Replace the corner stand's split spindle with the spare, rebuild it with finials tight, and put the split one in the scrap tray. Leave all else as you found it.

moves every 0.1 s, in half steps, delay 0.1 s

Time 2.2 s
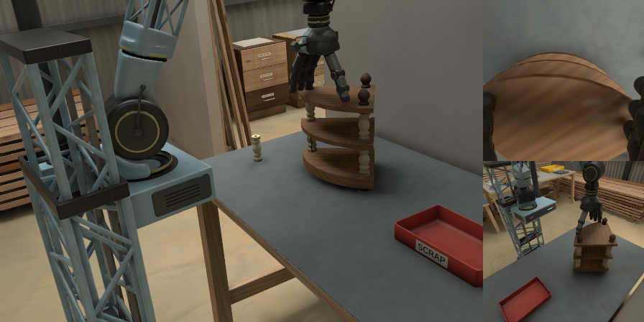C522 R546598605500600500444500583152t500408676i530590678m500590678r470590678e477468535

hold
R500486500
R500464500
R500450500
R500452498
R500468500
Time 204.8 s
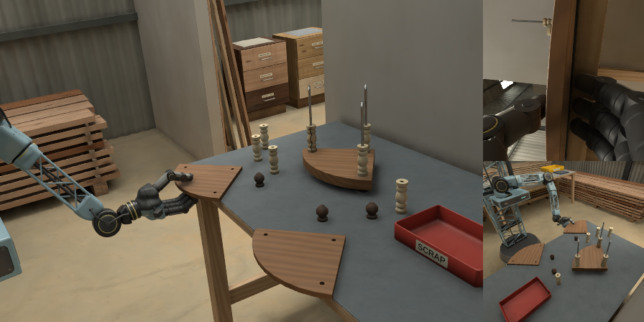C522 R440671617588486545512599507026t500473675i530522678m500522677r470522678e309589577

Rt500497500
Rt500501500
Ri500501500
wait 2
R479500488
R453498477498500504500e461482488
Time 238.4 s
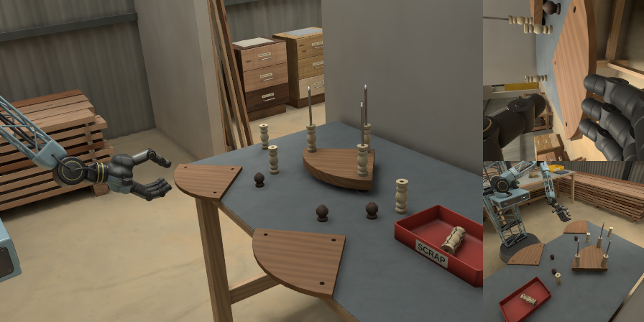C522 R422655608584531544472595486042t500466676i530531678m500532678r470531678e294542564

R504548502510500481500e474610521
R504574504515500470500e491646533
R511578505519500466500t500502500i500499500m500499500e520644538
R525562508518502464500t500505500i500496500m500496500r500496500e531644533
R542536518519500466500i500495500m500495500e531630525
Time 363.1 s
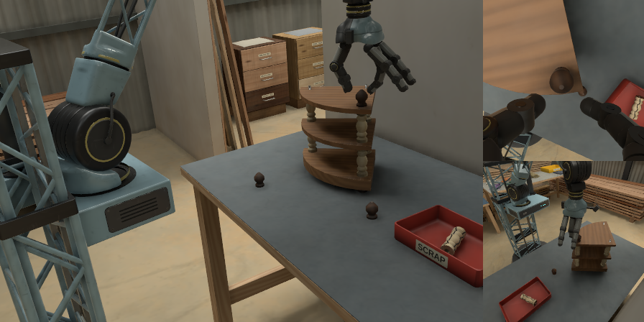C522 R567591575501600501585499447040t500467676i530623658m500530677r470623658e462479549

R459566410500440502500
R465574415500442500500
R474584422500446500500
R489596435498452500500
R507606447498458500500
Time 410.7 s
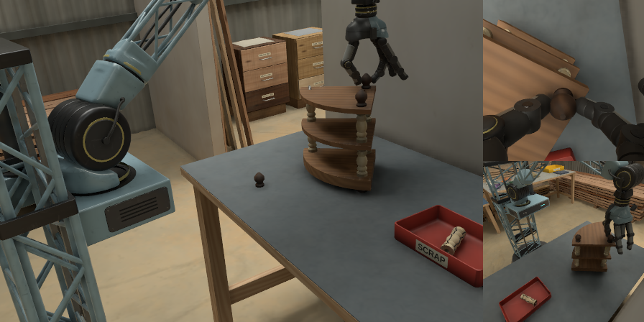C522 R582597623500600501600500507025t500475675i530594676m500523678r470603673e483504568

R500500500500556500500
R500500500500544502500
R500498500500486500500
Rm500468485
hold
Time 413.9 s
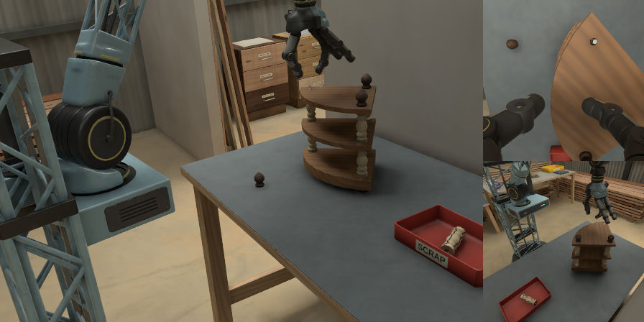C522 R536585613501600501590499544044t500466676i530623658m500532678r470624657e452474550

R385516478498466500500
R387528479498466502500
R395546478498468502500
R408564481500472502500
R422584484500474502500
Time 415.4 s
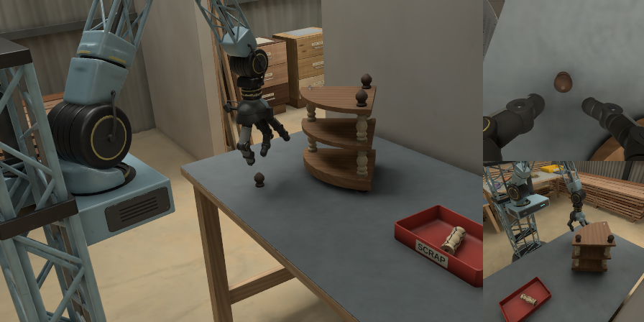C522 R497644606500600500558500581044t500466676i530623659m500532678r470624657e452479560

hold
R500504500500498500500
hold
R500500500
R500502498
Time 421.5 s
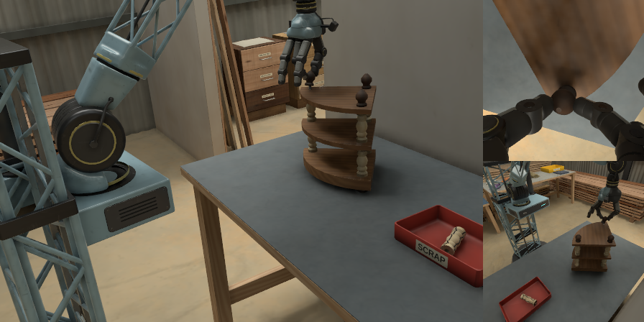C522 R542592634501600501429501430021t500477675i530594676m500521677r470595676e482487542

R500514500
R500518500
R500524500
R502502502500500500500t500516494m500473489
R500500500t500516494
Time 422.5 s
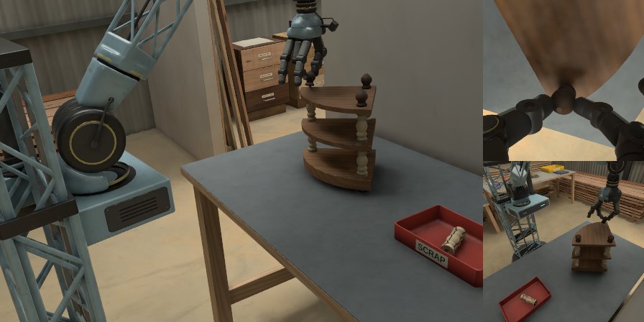C522 R542592635501600501429501430021t500477675i530594676m500521677r470595676e482487542

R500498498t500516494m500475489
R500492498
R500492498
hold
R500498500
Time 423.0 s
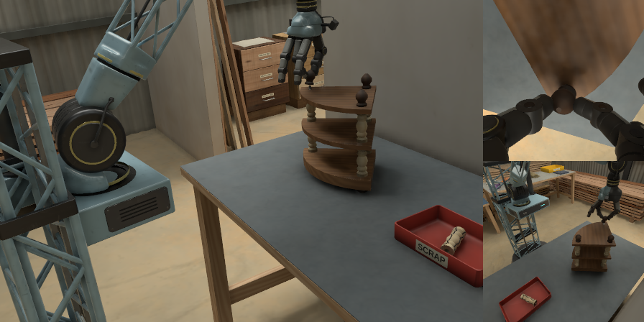C522 R542591634500600500429500430021t500477675i530594676m500521677r470595676e482487542

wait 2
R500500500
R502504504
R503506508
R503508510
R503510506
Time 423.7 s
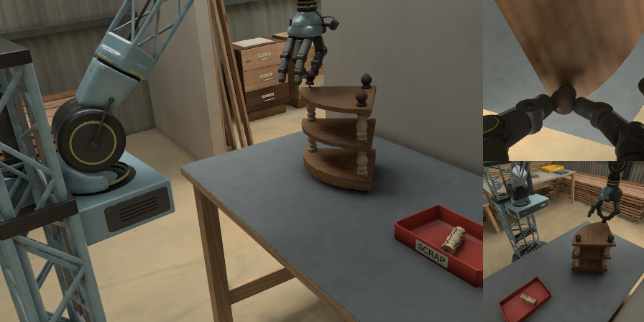C522 R542591635500600500429500430021t500477675i530594676m500521677r470595676e482488543

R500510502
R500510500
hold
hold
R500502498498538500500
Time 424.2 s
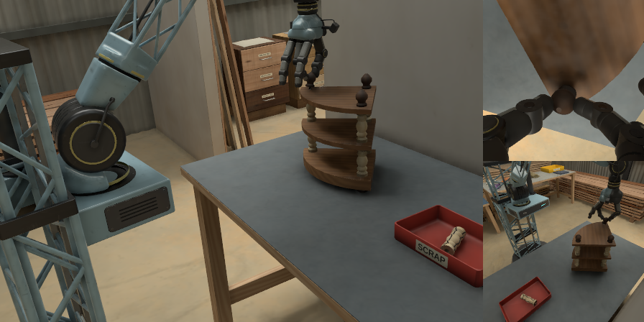C522 R543593636500600500429500430021t500477675i530594676m500521677r470595676e483489544

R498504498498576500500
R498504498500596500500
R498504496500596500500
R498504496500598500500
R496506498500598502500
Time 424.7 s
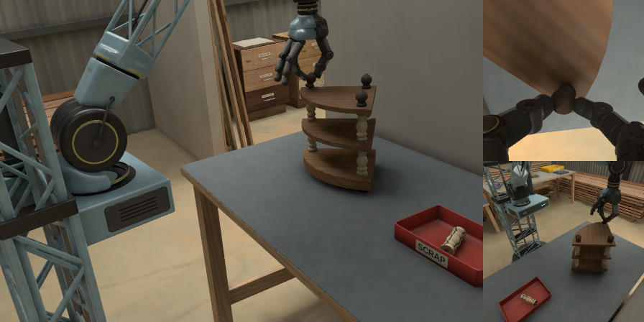C522 R543593635500600500404500472021t500477675i530594676m500521677r470594676e479487547

R494506499500598502500
R496506498500596502500
R494506501498596502500
R494508501500596502500
R496508502500598502500
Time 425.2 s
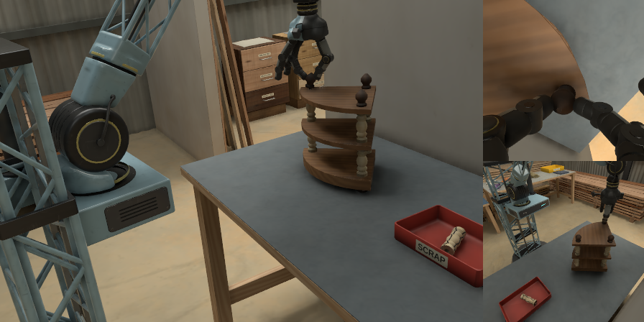C522 R542593635500600501420500560021t500477675i530594676m500521677r470594676e473485551

R496506502500598500500
R498508504500598500500
R498508502500596502500
R500508502502596502500
R500508502502596500500
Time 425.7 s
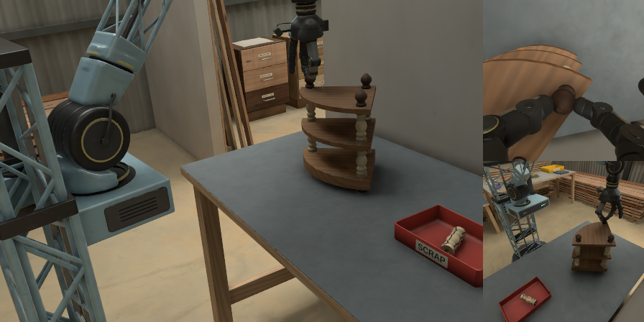C522 R542593635501600501491499600021t500477675i530594676m500521677r470594676e467484556

R498508502500598500500
R500508502500598500500
R502508500500598500500
R502508500502596500500e475504527
R502508500502596500500
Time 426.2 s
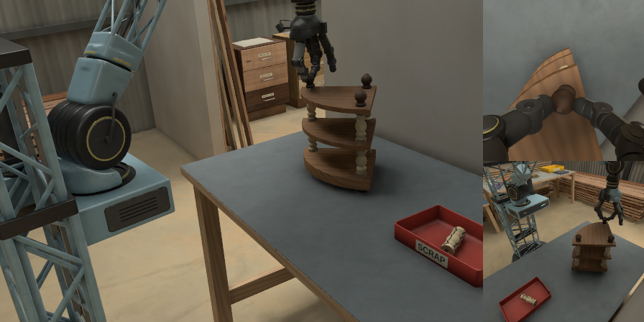C522 R542593635501600501568499573021t500477675i530594676m500521677r470594676e461484562

R500508500500598500500
R502508498500598500500
R502508498500598500500
R502508496500598500500
R502508498498598500500
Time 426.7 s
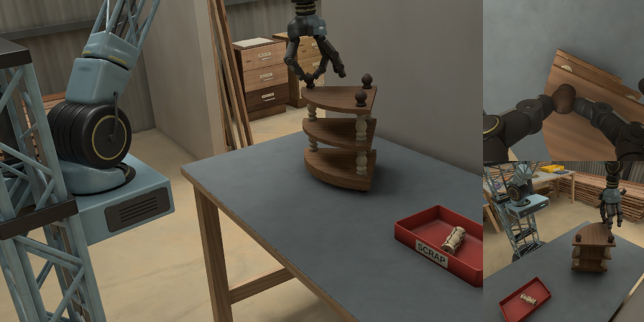C522 R541593635501600501600499498021t500477675i530594676m500521677r470594676e456485568

R500508498498596500500
R502508498498596498500
R502508496498598498500
R502508496498598500500
R502510496498598500500
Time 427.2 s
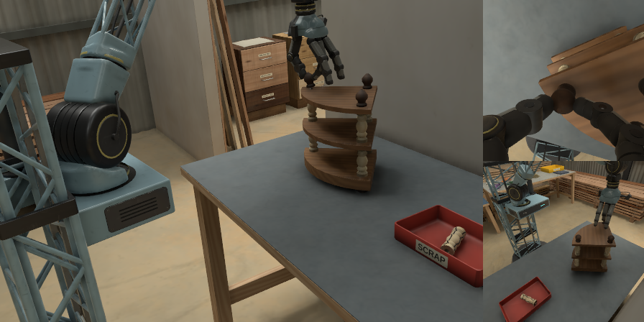C522 R541593636501600501565500424021t500477675i530594676m500521677r470594676e451487574

R502510496498598500500
R500508496498600500500
R499510494498602500500t500517494m500474489
R499510494498602500500e474522539
R500510498498602500500
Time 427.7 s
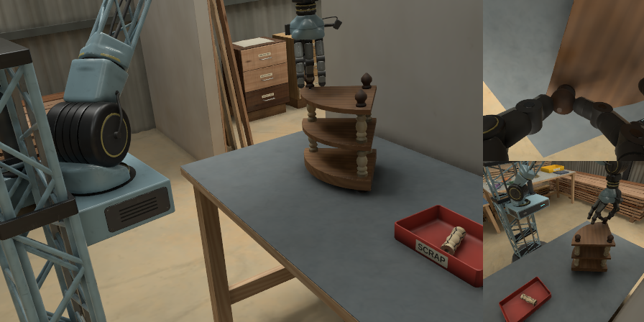C522 R542594635500600501485501401021t500477674i530594676m500521677r470594676e446490580

R498510500496602500500t500513495i500501500m500480492r500501500
R498510500498596500500t500509497i500502500m500487495r500502499
R498510498498566502500t500503499i500501500m500495498r500501500
R498510498498530502500t500500499i500499500m500500501r500499500
Rt500499500i500498500m500501500
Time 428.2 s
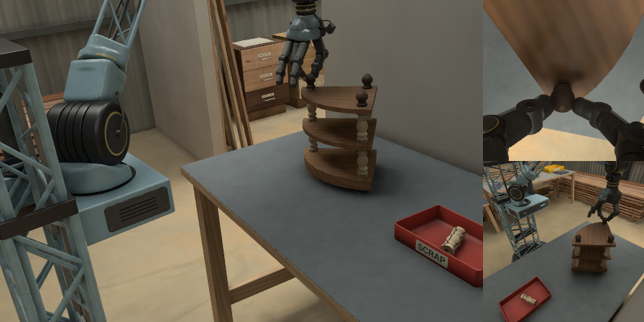C522 R542594635500600501419501441019t500477674i530596676m500520677r470596676e440495588

R500510498498496500500
R500510498500464502500m500501500
R500508498500430502500t500498500i500502499m500503500r500502499
R500508498500408502500t500493501i500510495m500509500r500510495
R498506500498402500500t500489502i500519490m500511501r500520489
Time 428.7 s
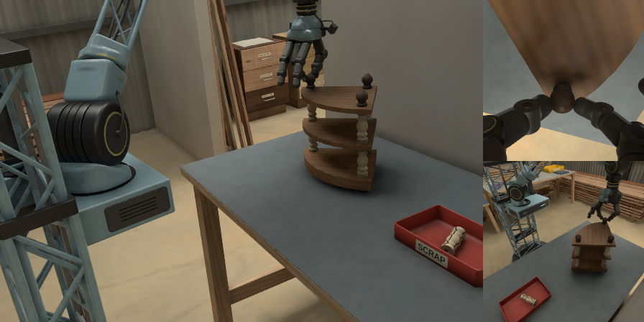C522 R542594635500600501426500432023t500475674i530594676m500522677r470594676e442494586

R498504500500400500500t500489502i500517490r500520488
R500500498500402500500t500493501i500518489m500504501r500518488
R500498498500404500500t500499500i500513490r500512491
R500498500500404500500t500502500i500509493m500499500r500508494
R498500500500404500500i500504497m500499500
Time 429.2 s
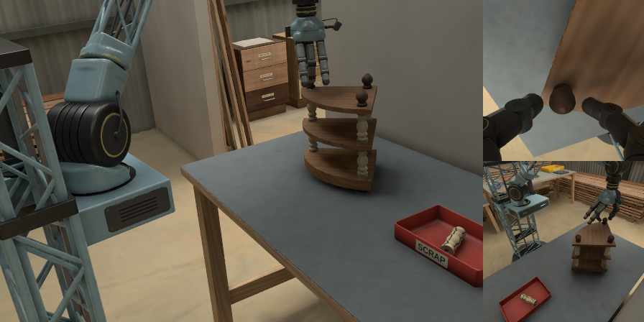C522 R542595635500600500510500401046t500464676i530621661m500532678r470620661e447490579

R500500498502404500500i500503497r500502498
R500500500502404502500i500505496e518490478
R500500500500404502500
R500500500500404500500
R502498500500404500500
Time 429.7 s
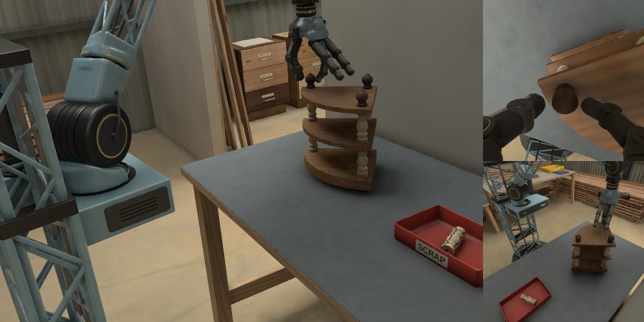C522 R542595635500600500581500442043t500466676i530624657m500532678r470624657e452487573

R500498498502404500500
R500502500500404500500
R500500500500404500500
R500498500500404500500
R500500500502404500500
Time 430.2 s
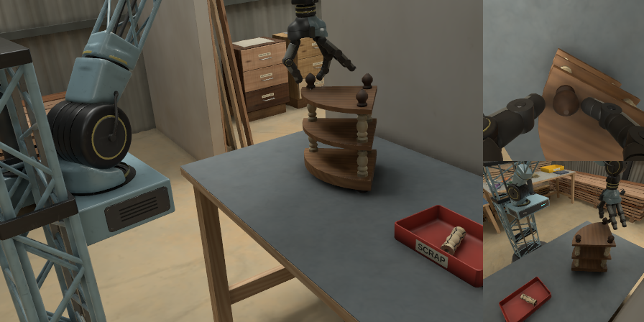C522 R542595635501600500598499522042t500466676i530625657m500532678r470624657e457485567

R500500498502404500500
R500500498500404502500
R500500500500404502500
R500500500500404500500
R500500500500404500500
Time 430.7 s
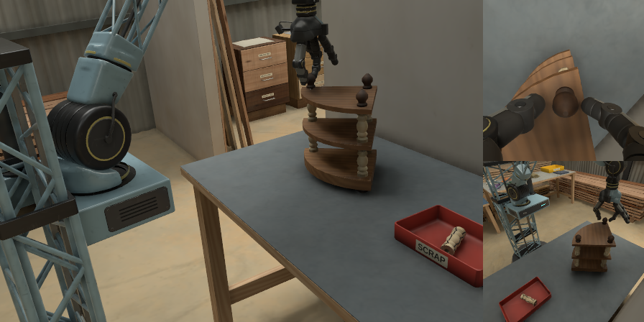C522 R542595635500600501548499588042t500466676i530625657m500532678r470624657e463484560

R500500498500404500500
R500502500500404500500
R500500500502404500500
R500498500502404500500e518502484
R502500500500406500500
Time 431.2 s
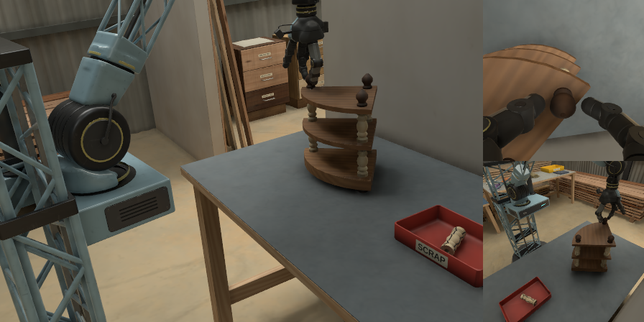C522 R541595635500600501466499594042t500466676i530625657m500532678r470624657e469485555

R500500500500406500500
R498500500500404500500t500501500m500499500
R502498498500404500500t500502500m500497500
R500500498500404500500t500501500m500499500
R500500500500418500500t500502499m500497499
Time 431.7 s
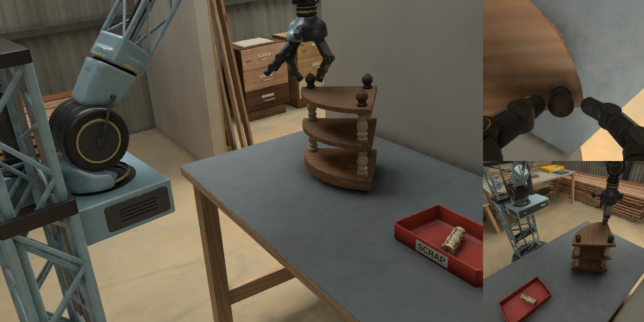C522 R542594635500600501408499538041t500467676i530625657m500531678r470624657e474486550

R500500500500452502500t500501500m500501500
R500500500m500501500
hold
hold
R502504502502500498500m500499500
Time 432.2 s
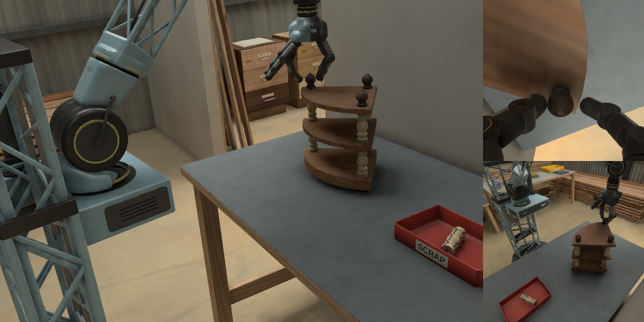C522 R542595635499600500400499501039t500468676i530625657m500530678r470624657e478487548

R504510504502500496500t500504500m500496500
R504510502t500505500m500493500
Rm500496500
Rt500505500m500496500
R500500498500506500500t500500501m500500501
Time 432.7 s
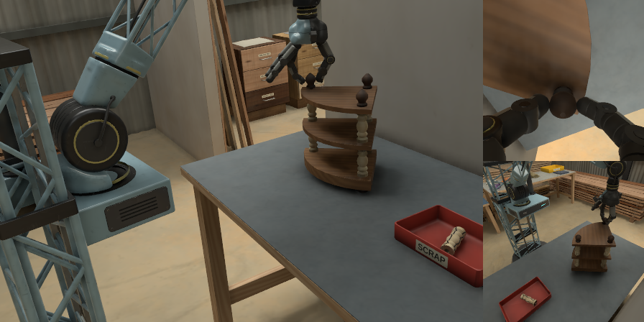C522 R542596635501600501400501501031t500471676i530625657m500526678r470624657e477487548

R498500500500538500500t500504499i500498502m500492498r500498502
R498500500500572500500t500509497i500494505m500485495r500493506
R498500500500592500500t500513495i500493506m500480492
R500500500500596500500t500513495i500493506r500492506
R500498500500598500500t500514495i500492506m500481493r500492506
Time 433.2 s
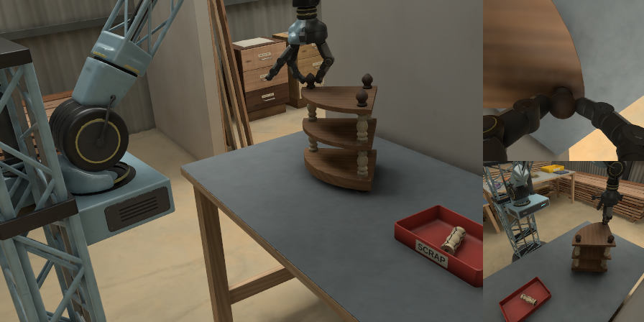C522 R542596635501600501409500541026t500473676i530620661m500522677r470619661e475486551

R500498500498598500500i500492506r500492506
R500498500498596500500i500492506r500492505
R500498500500596500500i500492505r500492505
R500498498500596500500r500492505
R498498498500596500500i500497502r500492505
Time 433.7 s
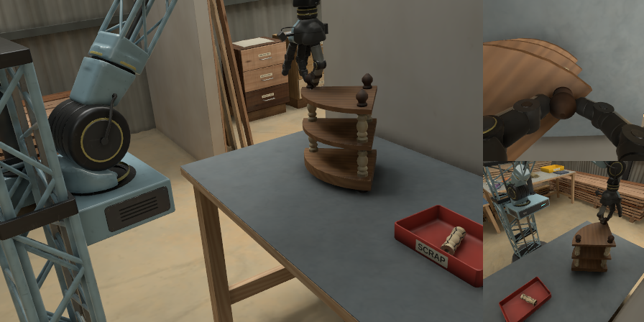C522 R542596635500600500462500593025t500474675i530611668m500522677r470609669e469486556

R498498500500596500500i500496502r500492504
R498498500500596498500
R498498500500596500500
R498498500500596500500i500497502r500496501
R498498500500596500500i500496502e473504529
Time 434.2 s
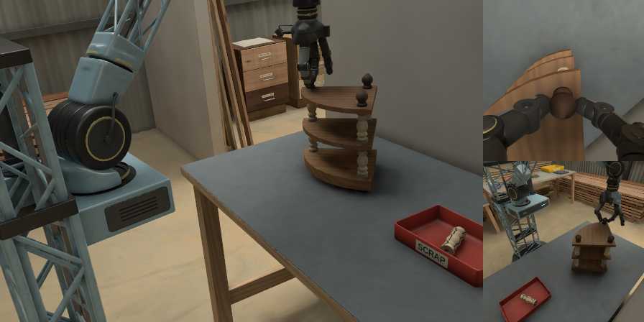C522 R543596635500600500551499586025t500474675i530602673m500522677r470598675e464485562

R498498500498596500500
R498498500500596500500i500499500
R498498500500596500500i500499500
R498498500500596500500i500498501
R498498502500596500500
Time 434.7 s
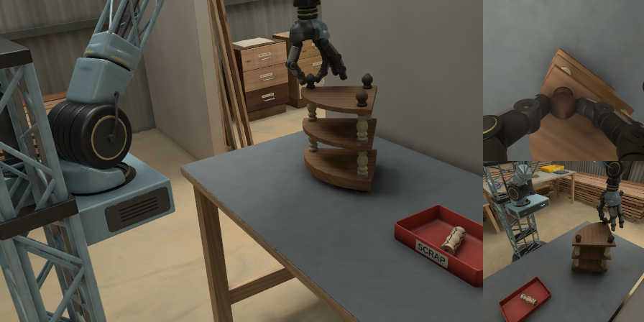C522 R543597635500600501598500519025t500474675i530598675m500523677r470594676e458486568

R498498500500596500500i500497501
R498498502500596500500
R498498502500598500500
R498498502500598500500
R498498500500596500500
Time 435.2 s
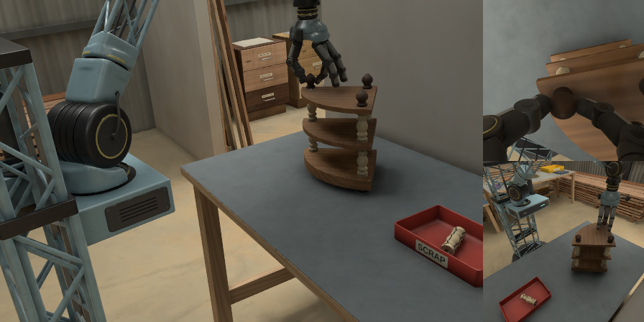C522 R542597635500600500579500439025t500474675i530595676m500523677r470594676e453488574

R498498502500596500500
R500498502500596500500
R500498502500596500500
R500498500500596500500
R500498500500596500500e473516531
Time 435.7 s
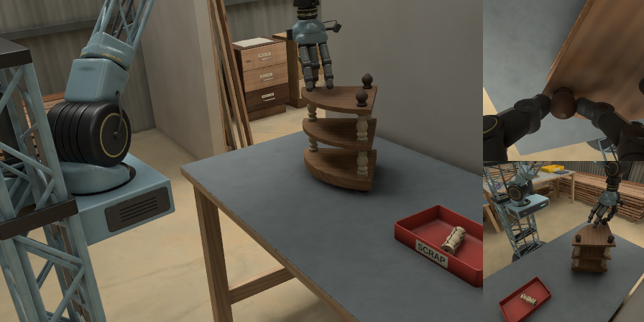C522 R542597635500600500515500401025t500474675i530595676m500523677r470594676e447491580

R500498500500596500500
R500500500500596500500
R500498500500596500500
R500498500500580498500t500507498m500489497
R500498500500544500500t500501500m500499500
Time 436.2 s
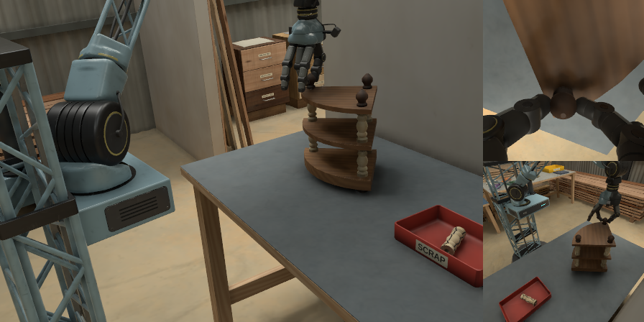C522 R542597635500600501430500428025t500474675i530595676m500523677r470594676e442495588

R500498500502514500500t500499500m500501500
R500500500
R498500500500482500500t500499499m500500499
R500500500500446500500t500499500m500500499
R502500498500418500500t500495500i500504498m500505500r500504498
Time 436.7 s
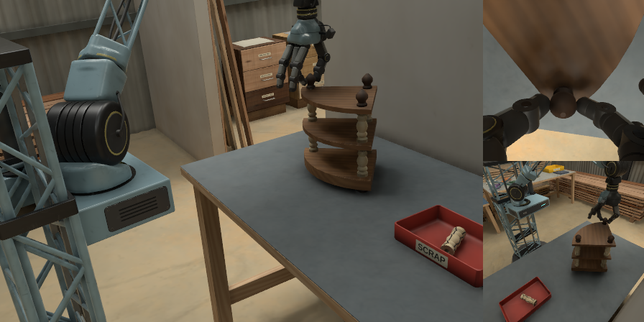C522 R542597635500600501418501443029t500472676i530595676m500525678r470594676e441496589

R502498496500406500500t500493500i500516492m500508500r500515493
R500500498500404500500t500495500i500517491r500522488
R500500500500402500500i500516490m500503500r500519488
R500498500500402500500i500513490r500515489
R500498500500404500500i500512490r500510492e520490476
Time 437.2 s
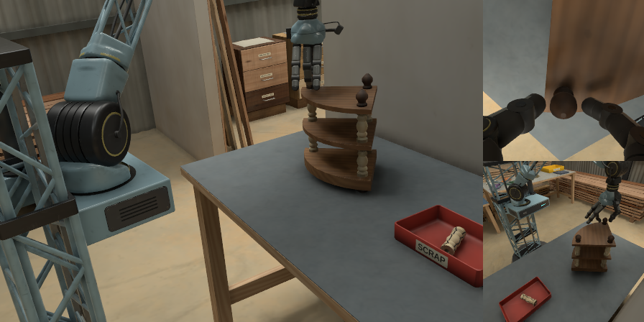C522 R542597635500600501476501403042t500467676i530610669m500532678r470611668e446492582

R500500500502404500500i500509493
R500500498502404502500i500506496r500504497
R500498500500404500500
R500498500500404500500
R500500500500404500500
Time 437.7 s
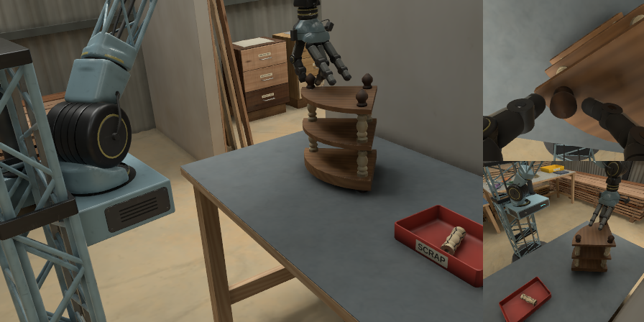C522 R542597635500600500564501423042t500466676i530624657m500532678r470625657e452489575

R502500498500404500500i500501499
R500500500500404500500
R498498502502404502500
R500498500502404502500i500502498
R502500498500404500500e518496482
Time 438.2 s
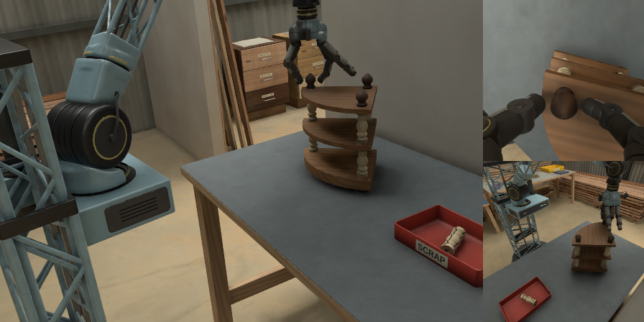C522 R542597635500600500599500489042t500466676i530623658m500532678r470625657e457487569

R500500500500404500500
R498500502500404500500
R502500498500406500500
R500500498500404500500
R498500500502404500500
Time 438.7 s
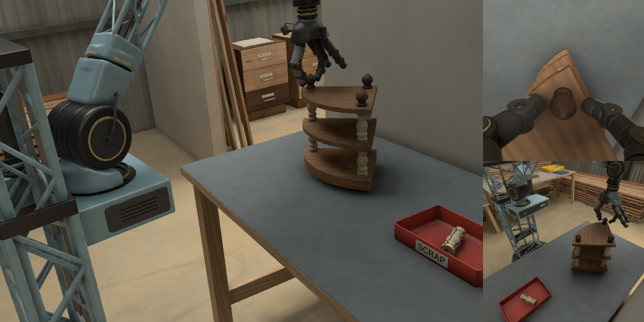C522 R543596635500600500569500573042t500466676i530623659m500532678r470625657e462486563

R500500500502404502500
R502500498500404502500
R500500500500404500500
R500500500500404500500
R500498500500404500500
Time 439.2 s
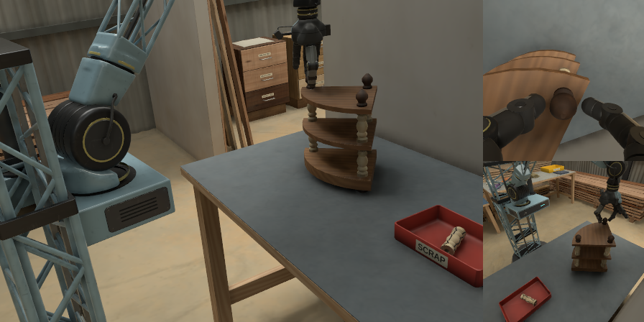C522 R542597635500600500491500600042t500466676i530623659m500532678r470625657e468486558

R500500500500404500500
R500500500502404500500e516500482
R500500498502404500500
R500498498500404500500t500501500i500502498m500499500
R500500498500404500500t500502500m500497500
